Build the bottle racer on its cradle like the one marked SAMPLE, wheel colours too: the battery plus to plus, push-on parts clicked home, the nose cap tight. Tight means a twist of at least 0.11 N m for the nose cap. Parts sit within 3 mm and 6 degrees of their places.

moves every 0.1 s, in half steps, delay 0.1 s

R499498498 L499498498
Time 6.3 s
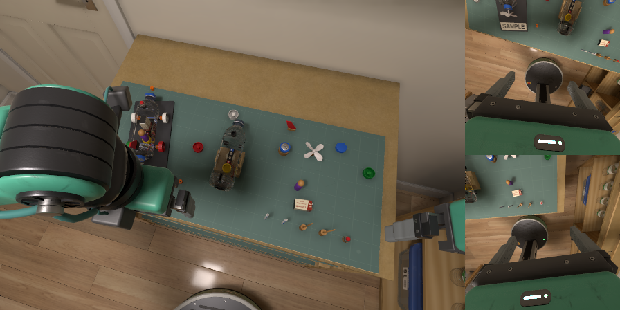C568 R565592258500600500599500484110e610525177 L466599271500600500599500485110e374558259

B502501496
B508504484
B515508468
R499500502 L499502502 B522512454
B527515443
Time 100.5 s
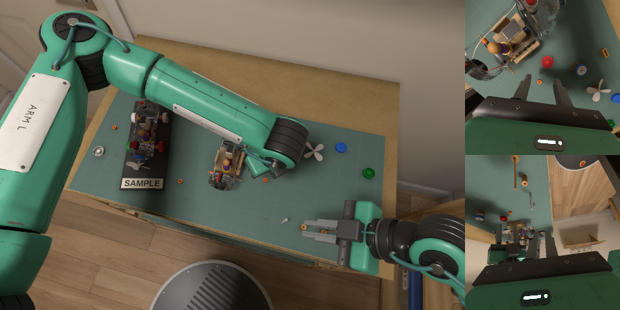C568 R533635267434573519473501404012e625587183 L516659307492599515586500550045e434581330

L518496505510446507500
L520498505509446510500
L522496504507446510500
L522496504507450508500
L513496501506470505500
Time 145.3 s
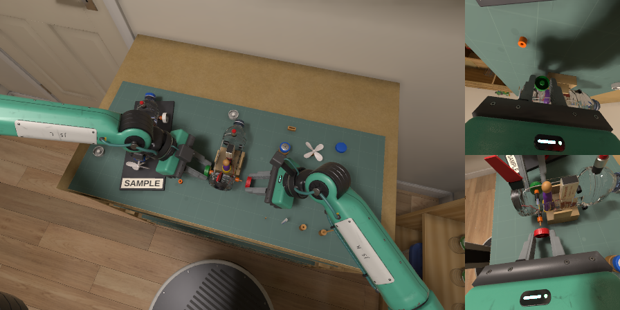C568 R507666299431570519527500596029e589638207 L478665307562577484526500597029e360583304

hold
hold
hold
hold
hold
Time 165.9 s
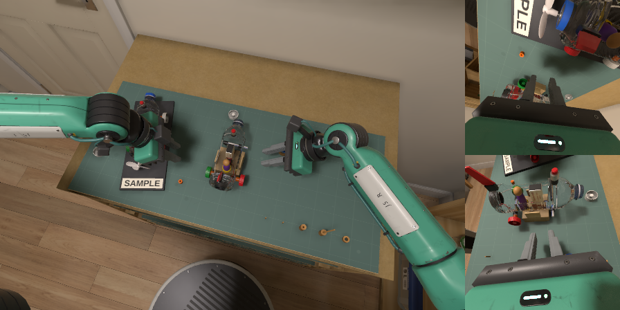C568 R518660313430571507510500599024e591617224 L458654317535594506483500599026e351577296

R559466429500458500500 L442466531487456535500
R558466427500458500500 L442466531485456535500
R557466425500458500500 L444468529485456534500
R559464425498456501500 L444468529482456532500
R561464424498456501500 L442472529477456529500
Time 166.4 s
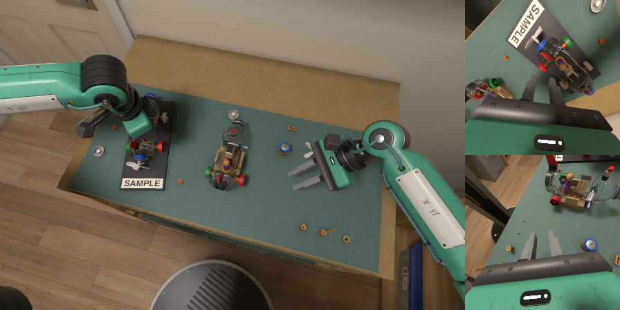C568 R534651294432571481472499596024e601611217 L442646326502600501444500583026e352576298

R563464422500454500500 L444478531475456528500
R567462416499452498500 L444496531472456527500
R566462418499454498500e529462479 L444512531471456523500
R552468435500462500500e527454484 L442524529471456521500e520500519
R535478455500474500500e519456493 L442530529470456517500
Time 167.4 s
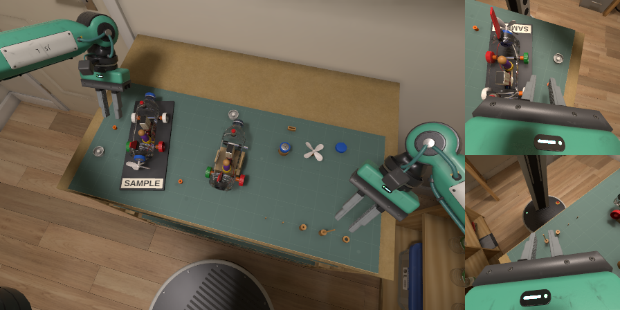C568 R554640270450570450429499570024e612597209 L411655344492578438401500513026e362578306

L472520512484480503500
L487508504492490502500
hold
hold
L499498498502500499500
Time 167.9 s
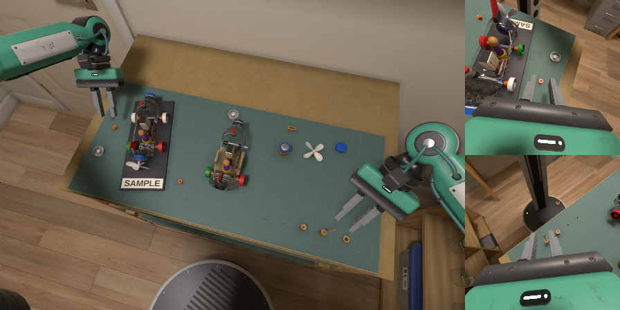C568 R554640270450570450429500570024e612597209 L405659347500571429400500499026e366582310

R499500496 L499500498
R496508495 L500508494
R495518491502500499500 L501516489
R492528488 L502528485
R489536484 L501536483
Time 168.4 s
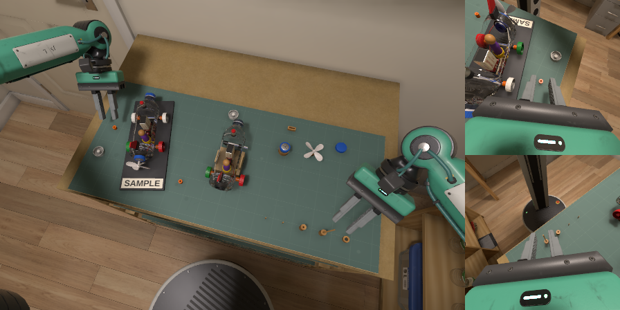C568 R553642269450571450429499570024e612598209 L405662346500571430400500499026e366582309

R488534487499500498500 L499534484
R491526490 L500526485
R494516493 L501516489
R498508494 L502508493
R501502496
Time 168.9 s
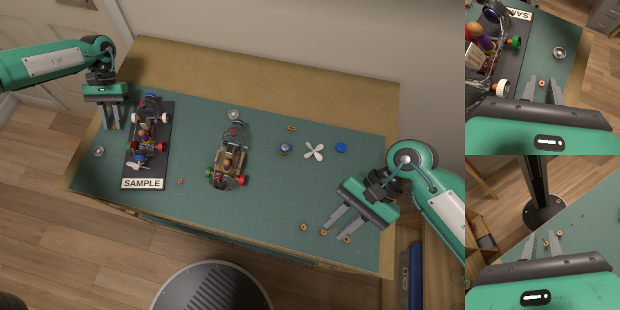C568 R551650267451571450429500570024e612602208 L405670343500571430400500499026e366584309

hold
R501498498500500500476 L499496498500500500474
hold
R499498498
hold
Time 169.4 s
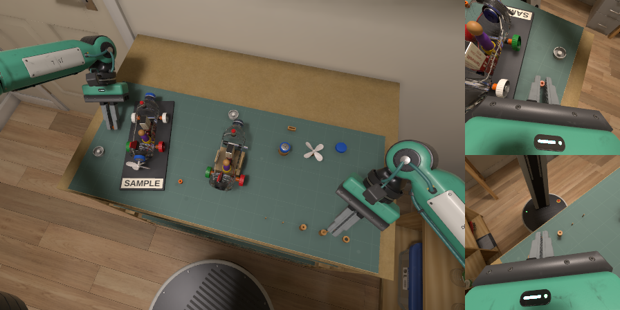C568 R551650267451571450429500570002e612602208 L405670343500571430400500499010e366585310

hold
hold
R501490496 L501488498
R501478496 L503476497502502499500
R501464496 L515458494508510500500
R499454498502500499500 L529444492516520497500
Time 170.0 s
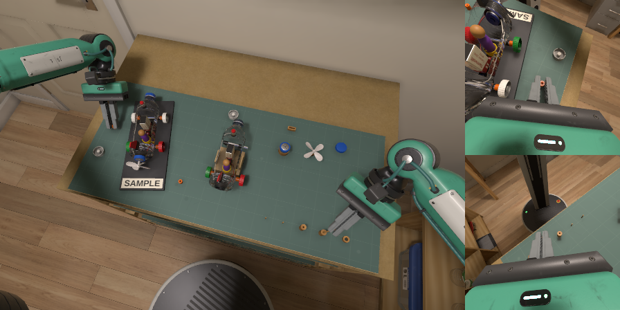C568 R551649267450571450429500570002e612601207 L406669343500571430400500500009e365584309

R499458502505494496500 L547434489528532496500
R496470509510484493500 L561432487536542494500
R490490522517470487500e482454547 L569440486538546489500
R485508534526458482500e474446560 L569452486538548487500
R481518541532452480500 L569470486537548483500
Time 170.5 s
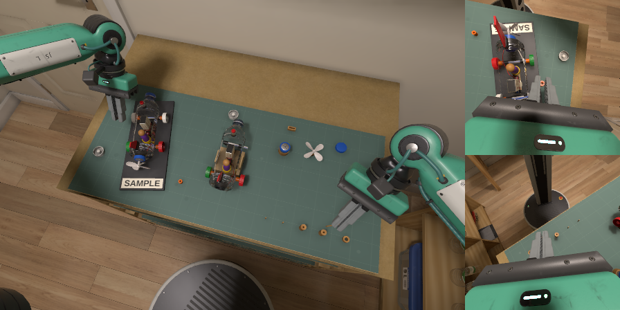C568 R550640269461577450421499561002e611593213 L419652340485588454405501532009e360578305

R481522541536450481500 L571484486536548479500
R484522540537450485500 L573494485532548474500
R484522538539450491500 L573500485532548472500
R483520540540450495500 L570510484528548469500e494498495
R483520540541452497500 L570516484525548466500e494496495
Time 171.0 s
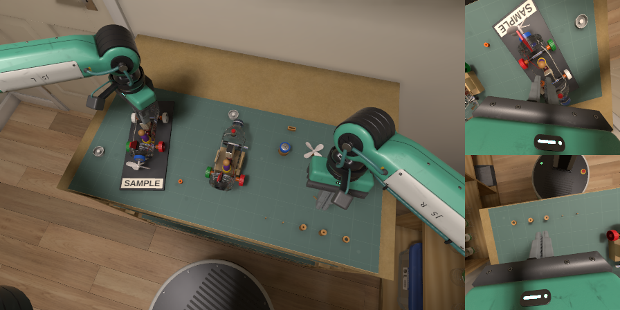C568 R545646281494595469402499518002e604587224 L438649337493599492430500571009e358577304

R483522540540452501500 L571522486523548464500
R483522540539450505500 L571528486520550463500
R483522540538450510500 L571530486516550460500
R483522540539450512500 L571528486511548459500
R484522540538450516500 L571528488507548458500
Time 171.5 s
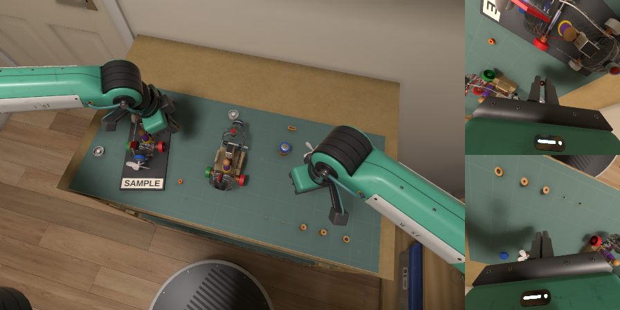C568 R540652292500600501403500475002e604589223 L456654334523597508465500594009e357578302

R484520538535450519500 L571530486504548457500
R484522540531450522500 L569530486500548456500
R483522540531450527500 L566528489497546459500
R483522540527450530500 L554522493497536468500
R484522540525450530500 L538514495498524478500
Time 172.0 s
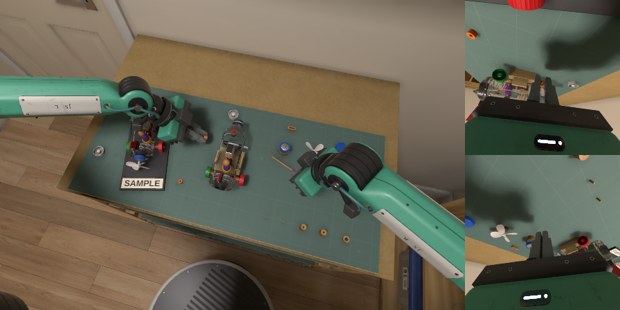C568 R536658304476593527426500433002e607600216 L475662331559580493511501599009e362583307

R483520540522450533500 L517506495499512488500
R483520536520452534500 L505500496
R487516527514462527500
R490510517509474518500
R494502508505486509500
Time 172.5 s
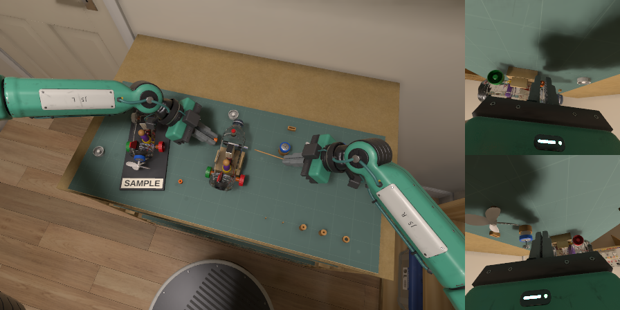C568 R531665315438574524463500407002e600615216 L482665330568571482526500597009e365587309

R498500501503496503500
hold
hold
hold
hold
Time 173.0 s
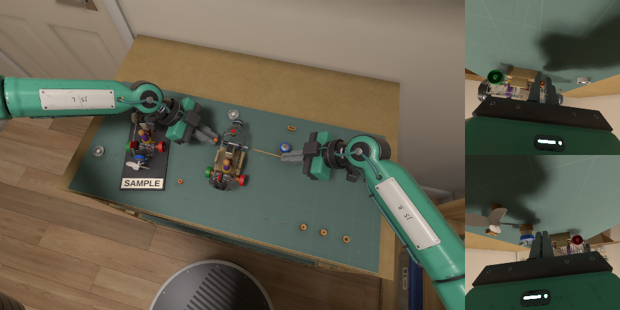C568 R530666317431569521471501404002e598618217 L482665330568571482526500597009e366587309

R501498498 L498498499
R502498499 L498500499
hold
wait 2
R498498499499498498500 L505496494
R494498500 L508496493
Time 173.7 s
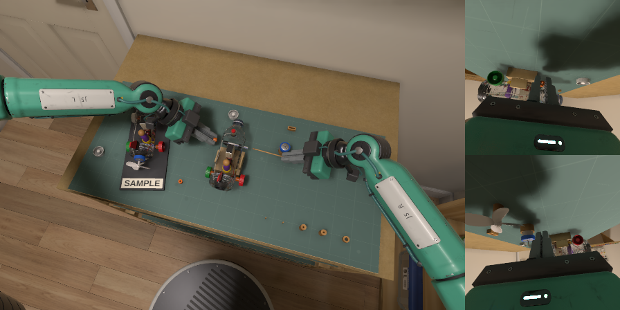C568 R531666317431569521471501404002e597618217 L482666330568571482526500597009e365587309

R490498501500496500500 L512498492
R488498503500496500500 L516498491500498500500
R488498503 L516498491
R492498500499498498500 L512498492
R493498498 L508498493
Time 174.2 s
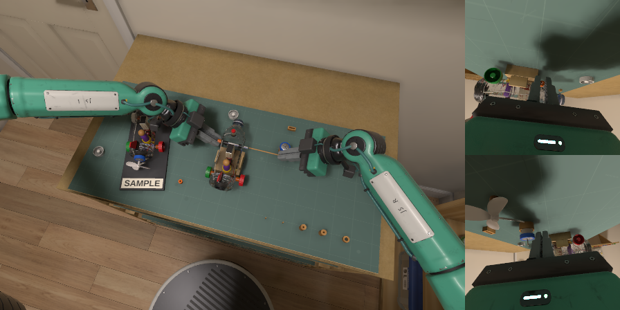C568 R528666318431570519474500403002e595617220 L485665329568571482525500597009e367587310

R493498498
R493498498
R494498500
R492498500
R492498500
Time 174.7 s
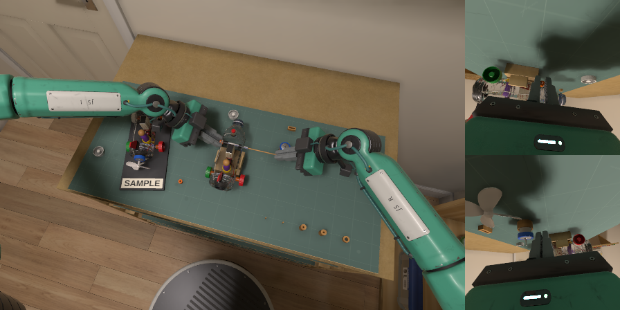C568 R526666319432571518474500403002e594617221 L486665329568571482525500597009e368587310

R493498498
R493498498
hold
R498498499
hold
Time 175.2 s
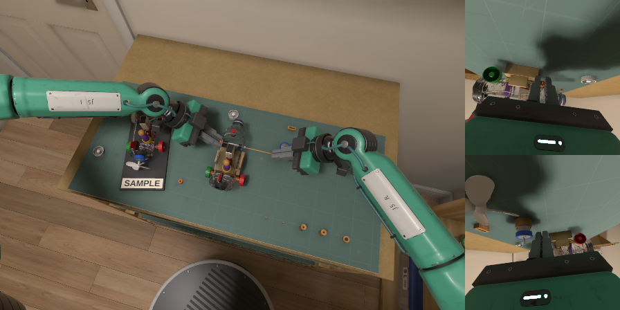C568 R524666319432571518474500403002e594617222 L486665329568571482525500597009e368587310

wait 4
L503496497
hold
hold
L499498496
hold
hold
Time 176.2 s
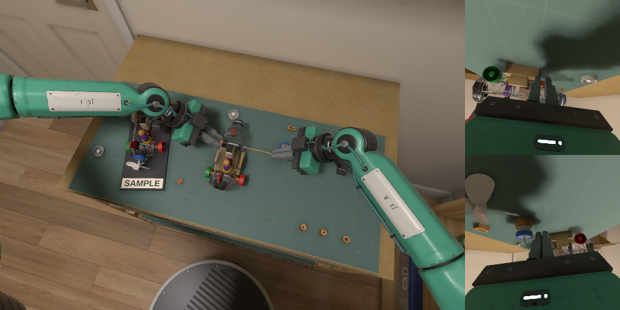C568 R524666319432571518475500403002e593617222 L486665328568571482525500597009e368587311

R498498499
R496498499
R493498498
R491498498
R489498499
R490498501
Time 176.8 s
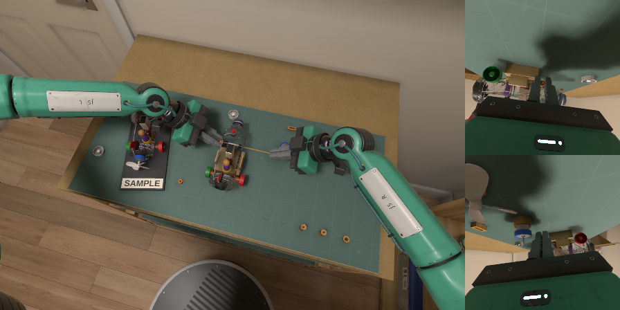C568 R523666320432571518474500403002e593617223 L486665328568571482525500597009e368587311

R492498500
R492498500
R489498499
R489498499
R490498501
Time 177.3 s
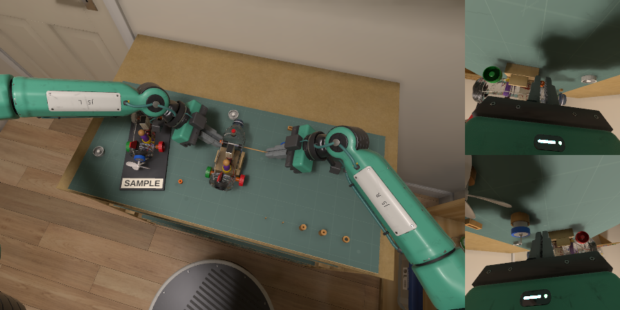C568 R520666321432571518474500403002e591617224 L486665328568571482525500597009e368587310

R490498501
R489498499
R491498498
R491498498
R490498501
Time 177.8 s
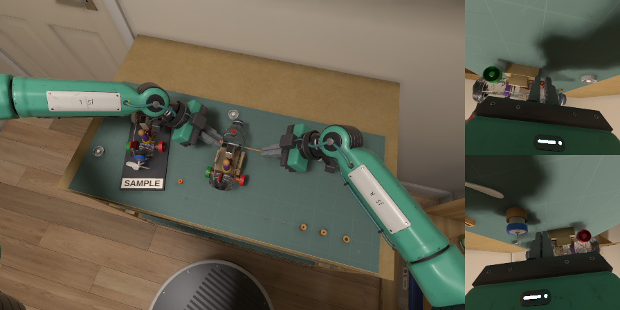C568 R517666321432571518474500403002e590618225 L486665328568571482525500597009e368587311

R490498501
R490498501
R489498499
R489498499
R490498501
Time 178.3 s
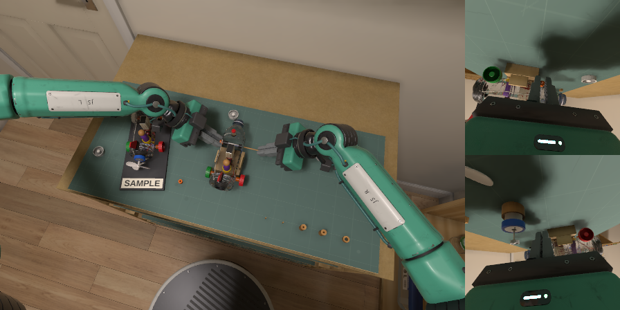C568 R514666322432571518475500403002e588618227 L486665328568571482525500597009e368587310

R492498500
R492498500
R490498501
R489498499
R489498499
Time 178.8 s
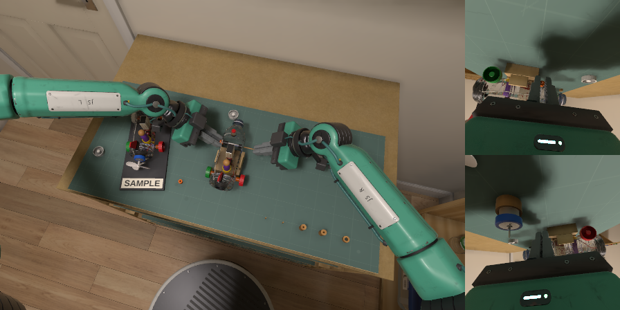C568 R511666323432571518475500403002e587618228 L486665328568571482525500597009e368587310

R490498501
R490498501
R491498498
R491498498
R490498501
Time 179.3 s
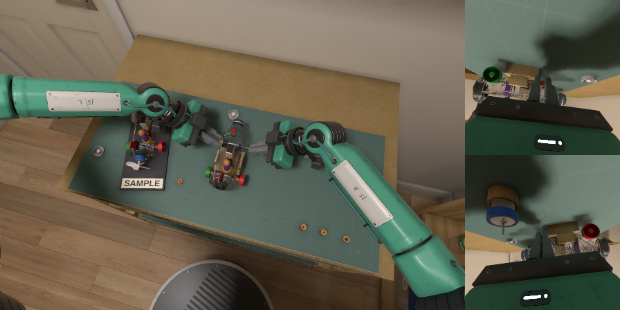C568 R508666324432571518474500403002e585618229 L486665328568571482525500597009e368587310

R490498501
R491498498
R495496497
hold
hold
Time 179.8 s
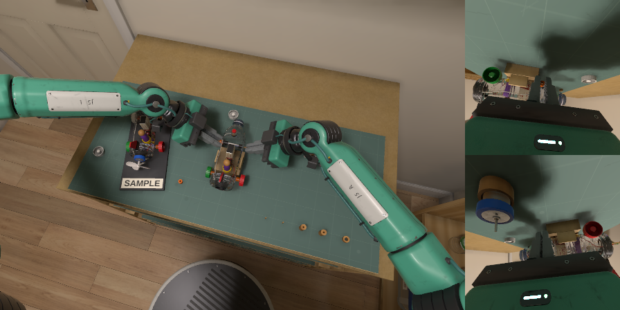C568 R506666324432571518474500403002e584618230 L486665328568571482525500597009e368587311

R499498498501500502500
R499498498501500502510 L501498498500500500510
L501498498500500500508
hold
hold
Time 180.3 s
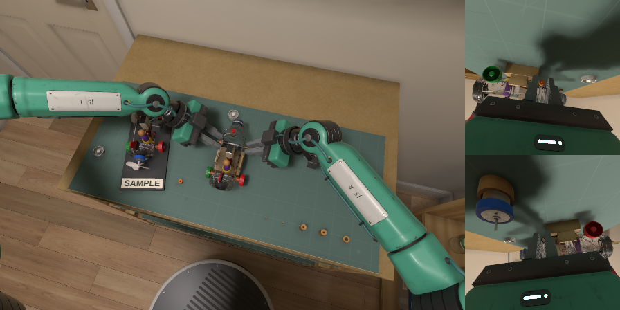C568 R506666324431570518474500403012e584618230 L486665328569571482525500597017e368587311

hold
R507496496 L493496498
R517494493 L486494502
R533490491 L481490506501500504500
R547482489 L480480510504504507500
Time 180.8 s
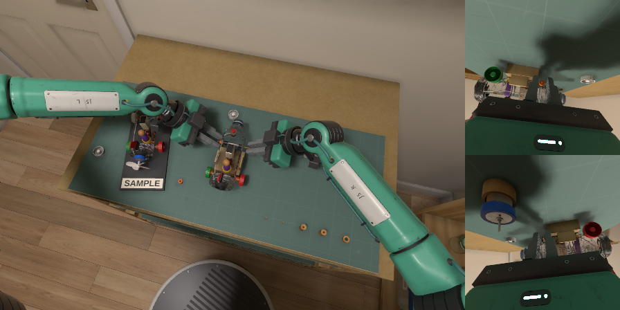C568 R508665324431570518474500403012e585618229 L485665329568571482525500597017e367587310

R562466492 L493460519506512515500
R574452495 L506442527509516523529e530476525
R582448497 L518444532510520528500
R589452497 L523456535513522532500
R593462498 L525478535516524533500
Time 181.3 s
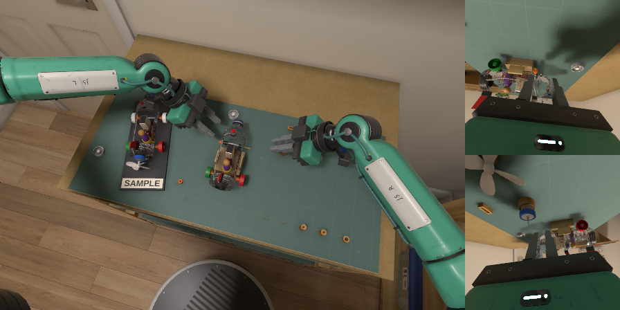C568 R523657323431570518474500403012e594613224 L483656334557580480534499594034e371582313

R593476496 L525496536518524534500
R576484497 L526514540520526534500
R553490497 L527524542523528535500
R527496499 L526528540525526535500
L526526538525524530500e593488527
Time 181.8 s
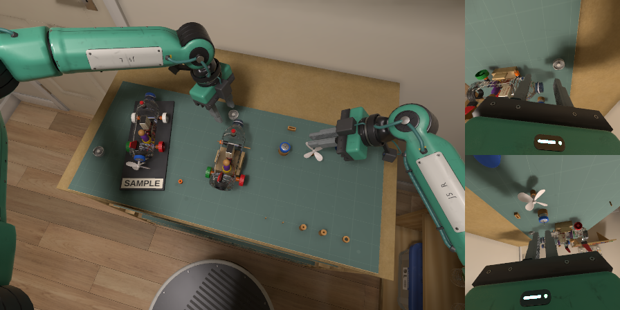C568 R547650322431570518474500403012e600608220 L491655346521597486558499582046e393579325

L521520529521520523500
L514512519515514515500
L504504507507508508500
R499496496
L501498498
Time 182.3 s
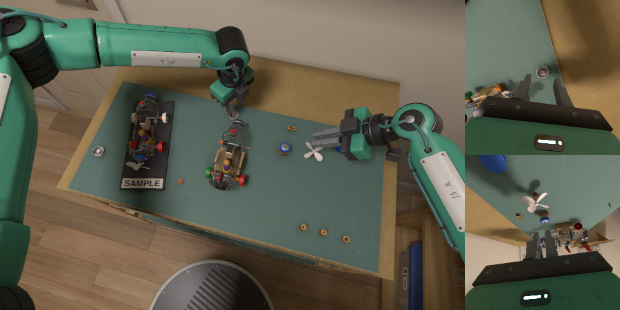C568 R548650323431570518474500403012e600608220 L496660354501600499570500571046e409577329

hold
L501500498
L499508498
L499518496
L499530496502498499500
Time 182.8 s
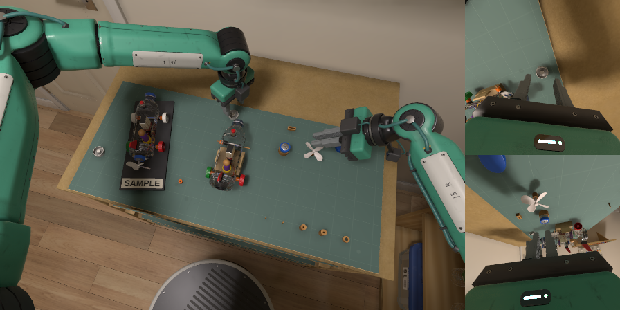C568 R548650323431570518474500403012e600608220 L496661354500600500571500571046e409578329

L501540498
L501538498
L501528498
L499516496
L499508496
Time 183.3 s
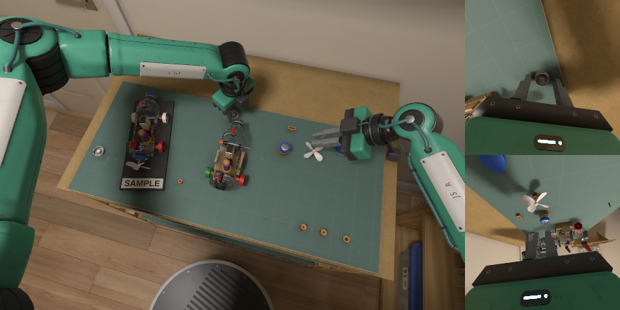C568 R548650323431570518474500403012e600608220 L496671354501600500570499571046e411582329

L499500498
hold
L499496498500500500460
L499496498500500500460
L501498498500500500466
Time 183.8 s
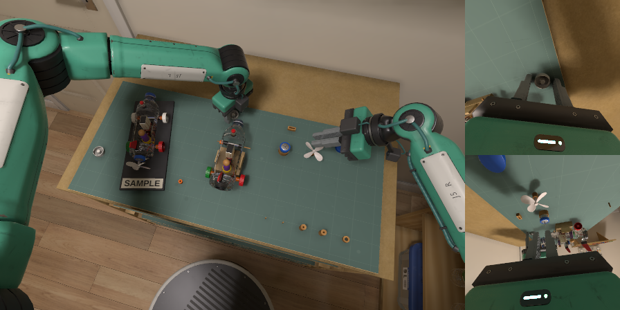C568 R548650323431570518474500403012e600608220 L496672354501600500570499571034e411583329

L501498498
hold
hold
L499490496
L500478494
L506452486
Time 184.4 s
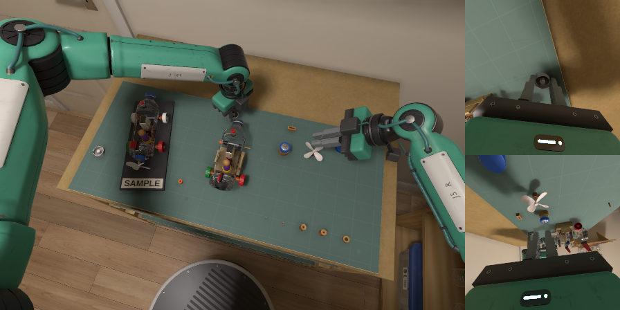C568 R548650323431570518474500403012e600608220 L496672354501600500570500571029e411583329

L512428478
L520408467
L523404458500500500500e505460503
Re495500506 L529422444e516464504
L538446431e528478504
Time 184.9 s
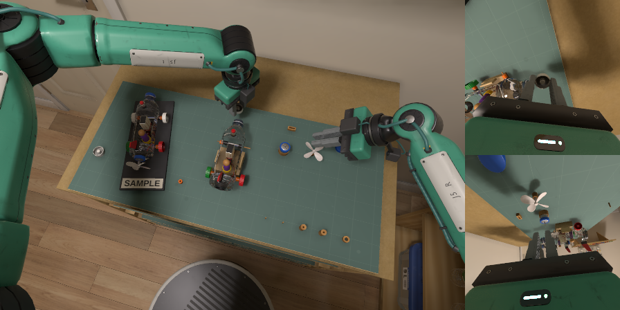C568 R548650323431570518474500403012e600608220 L499652347501600501570499571029e409575329

Re497498503 L544474423e539490505
L544502423e547500505
L540538430
L535562440
L530582446499500498500
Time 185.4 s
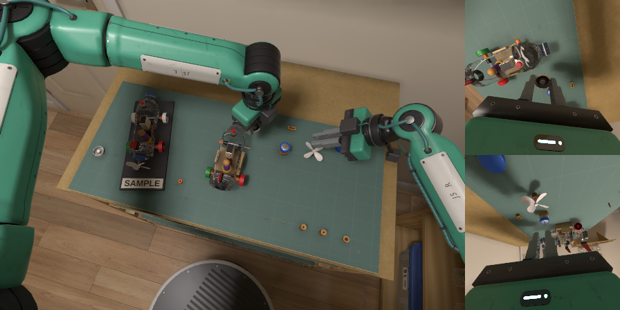C568 R548650322431570518474500403012e601608220 L510649328501600500570499571029e419572330

L525586451
L520570463
L514548475
L506522486
hold
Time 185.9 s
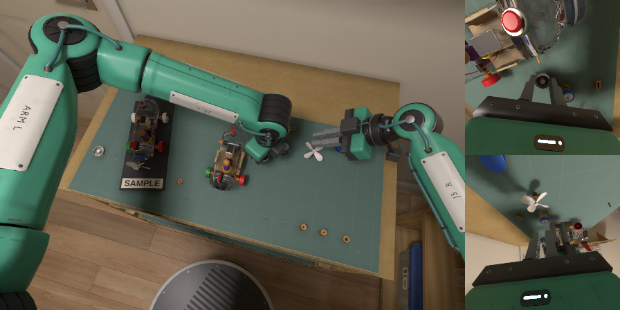C568 R548650323431570518474500403012e601608220 L517669318501600500570499571029e428583330

L499498496
hold
hold
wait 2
L498498501
hold
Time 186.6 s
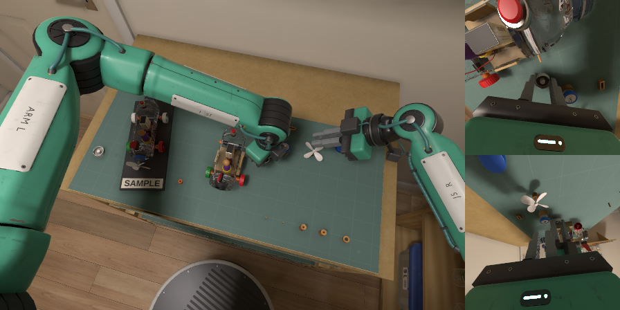C568 R548650322431570518474500403012e601608220 L517670317501600500570499571029e429584330

L499498498
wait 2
L499500498
L499502498
L501506496498500501500
L501508496
L499506498
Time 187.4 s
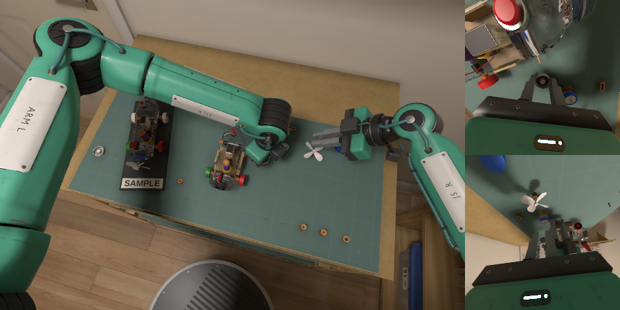C568 R548650322431570518474500403012e601608220 L517670317501600500570499571029e429584330

L499504498
hold
L499500498500500500517
L499498498
hold
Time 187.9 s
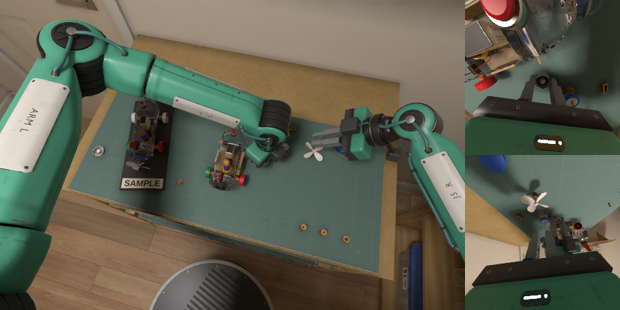C568 R548650322431570518474500403012e601608220 L517672317501600499570500571037e429585330

hold
L499496498
L499490498
L499482498
L499470498
L495458497502498501500e501474502
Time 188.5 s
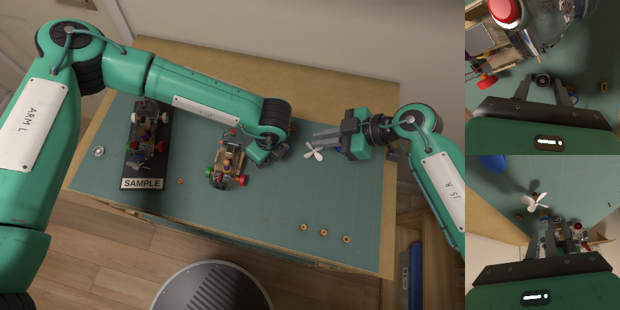C568 R548650323431570518474500403012e601608220 L517670317501600499570500571046e429584330

L483440499503492503500
L471424500504486505500
L455416503504478507500
R495498497500502500514 L440416503507470508500
R479494493500508500500 L428424504508464512500
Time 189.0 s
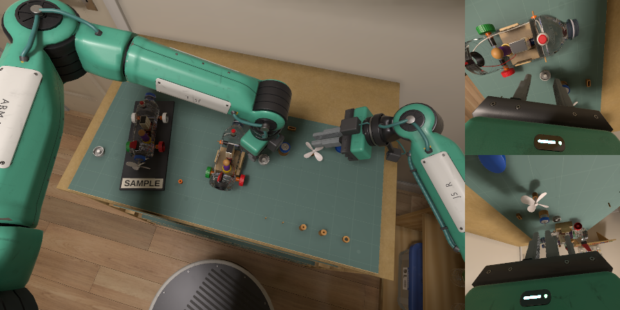C568 R548650322431570518474500403012e601608220 L513656317498600501564500577046e423574330

R461486486500516500500 L418436505508458514500
R436478479499528498500 L408454506507454517500e443472491
R414472475499538498500 L400472506506450519500e443478489
R400468473500542500500 L397484505504448520500e442490488
R400468471501542502500 L395492505502448522500e442498486
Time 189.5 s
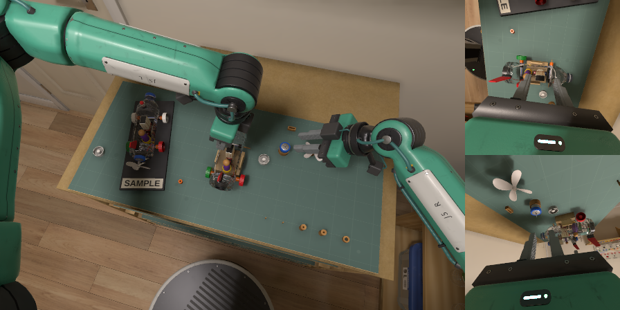C568 R537647320436571529459500409026e605606216 L491639319485599505531500595046e406565328

R400466471501542502500 L394494508500448523500e439498482
R402468472500542500500 L396496507500446521500
R400468471500544500500 L396494507498446521500
R400470471498544501500 L393494506495448520500
R403476474500544500500 L396494507493448521500
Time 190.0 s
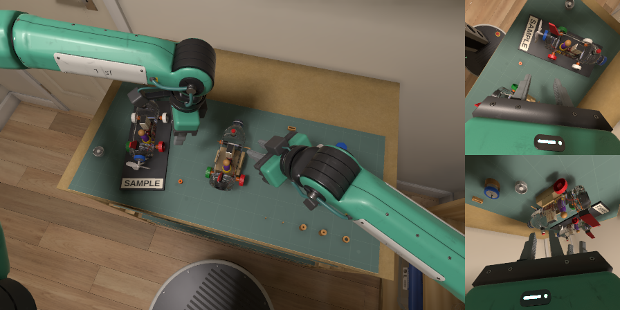C568 R507638312455571554424501435026e602600222 L459637322465593491476501597046e387566322

R405486473500544500500 L396494507491448519500
R407504473501542502500 L397494505489448518500
R409522474501540502500 L397496505489448518500
R418546476500536500500 L402506506488450516500
R427568477500534500500 L406520506487452512500
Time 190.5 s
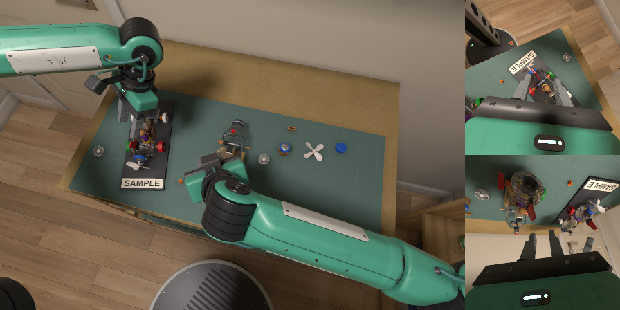C568 R483636306476571566406500466026e578611238 L433636324460585466436501577046e367570311

R429580479500532500500e405534525 L416544504486456510500
R434578480500528500500e412502534 L422566504486460510500
R449562483502522499500e430488531 L426576505488464508500
R465544487500516500500e446500516 L430574504490466507500
R483520490500508500500 L446556501493472504500
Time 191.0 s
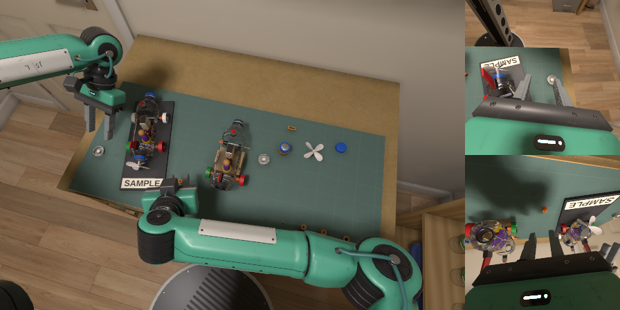C568 R462657301498570571400501497026e554618245 L407650327474574438408501540046e357575302

L465536500494480502500
L483518499
R501498498
hold
hold
